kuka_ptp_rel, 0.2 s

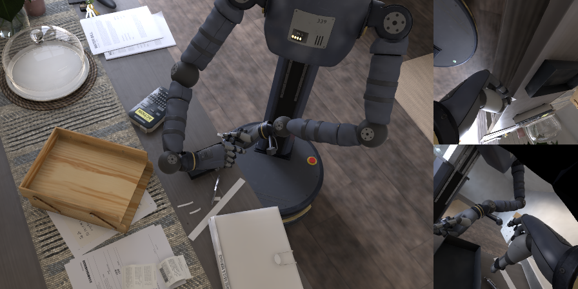R joints 30 26 -32 59 -69 106 73, 415 -145 86, -33 57 -75, -38 65 66, 70, tips 16 -11 123, 15 104 124, 6 43 75, -10 40 65, -22 39 59. L joints 43 11 -117 90 -11 -19 -122, 261 -191 -2, 6 -100 -1, 0 -1 100, 0, tips 16 -40 123, 18 -50 125, 6 -46 62, -10 -43 56, -22 -42 51. Torso joints 758. Camera 1285 -43 1433, -56 -10 -82, -26 96 7

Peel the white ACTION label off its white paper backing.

R: PTP_REL {A1 -0.02, A2 0.00, A3 -0.01, A4 0.08, A5 -0.01, A6 -0.05, A7 0.07}
R: GRIP(51.9)
R: SET_thumb({thumb_x -0.1, thumb_y 7.7, thumb_z -0.1})
R: SET_index({index_x 0.0, index_y -10.3, index_z -0.3})
L: PTP_REL {A1 0.63, A2 2.90, A3 0.23, A4 3.12, A5 -0.15, A6 -1.26, A7 0.43}
